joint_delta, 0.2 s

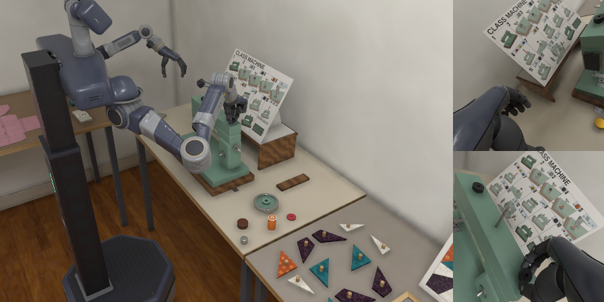R joints 63 79 -67 104 80 -78 6, 493 -233 1065, 0 -1 -100, 86 51 -1, 16, tips 14 31 124, 24 62 125, 6 62 124, -10 41 63, -21 39 57. L joints 71 77 -67 93 90 -76 -10, 504 299 1052, -3 -11 -99, -86 50 -3, 69, tips 15 -5 124, 21 -89 126, 4 -89 126, -13 -89 122, -27 -89 109. Torso joints 589. Base. Camera -303 -1429 1879, 45 70 -56, 84 -54 1

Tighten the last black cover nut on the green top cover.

R477523475562357456811485t504528488i498487496m500488495r500500497l500501498 L499499499499499501499499t500500500i500500500m500500500r500499500l500501500 B500500500
